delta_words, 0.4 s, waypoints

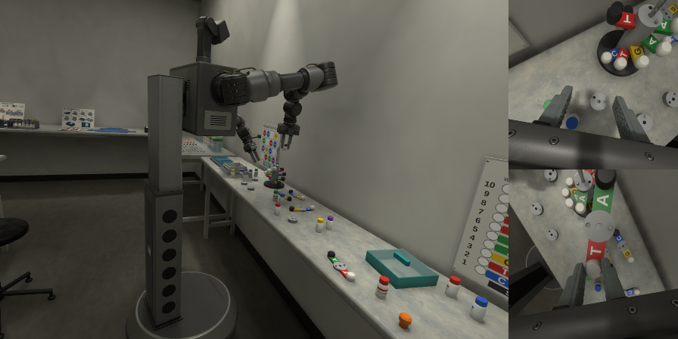R 187 185 1365, -4 98 20, 99 0 16, 24. L 47 331 1643, 52 84 -18, -34 1 -94, 58. Base. Camera 467, 2 24 97, 100 -9 0

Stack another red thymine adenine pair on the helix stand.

R left 25 up 11 away 98 tipaway 1 ccw 31 close 10 L right 0
